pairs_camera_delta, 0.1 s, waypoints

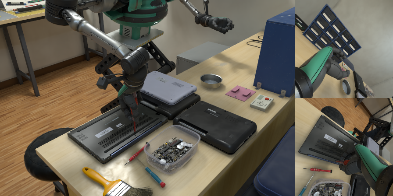R -43 63 854, 28 90 34, -50 -17 85, 10, tips 16 32 124, 24 58 125, 5 56 125, -10 44 56, -22 42 50. L 373 -357 1316, -19 52 -83, -98 -5 20, 42, tips 15 -18 124, 23 -75 126, 6 -75 125, -10 -40 66, -21 -39 60. Base. Camera 584, -2 -86 -51

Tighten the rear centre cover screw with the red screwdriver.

R: position x=+0 y=+0 z=+0 rotation rx=-0.6 ry=-14.3 rz=-8.1 grip=-9 thumb thumb_x=+1 thumb_y=+16 thumb_z=-5 index index_x=-2 index_y=-10 index_z=-4 middle middle_x=+1 middle_y=-6 middle_z=-3 ring ring_x=+0 ring_y=+0 ring_z=+0 little little_x=+0 little_y=+0 little_z=+0 | L: position x=+0 y=+0 z=+0 grip=+1 thumb thumb_x=+0 thumb_y=+0 thumb_z=+0 index index_x=+0 index_y=+0 index_z=+0 middle middle_x=+0 middle_y=+0 middle_z=+0 ring ring_x=+0 ring_y=+0 ring_z=-1 little little_x=+0 little_y=+0 little_z=+0 | base forward=+0 left=+1 turn_left=+0.0
